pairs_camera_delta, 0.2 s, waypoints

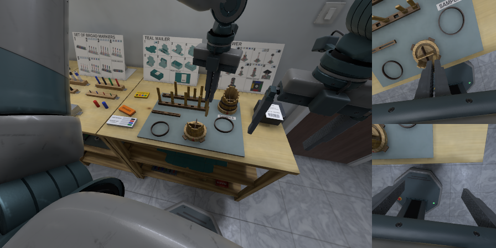R 250 33 335, 0 65 76, 93 28 -25, 128. L 88 -100 466, 0 64 77, 90 34 -28, 4. Base. Camera 521, 0 -65 -76

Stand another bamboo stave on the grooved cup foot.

R: position x=+0 y=+0 z=+1 rotation rx=+0.0 ry=+0.1 rz=+0.0 | L: position x=+2 y=+69 z=+68 rotation rx=-0.5 ry=-1.1 rz=-2.0 grip=-4 | base forward=+0 left=+0 turn_left=+0.0
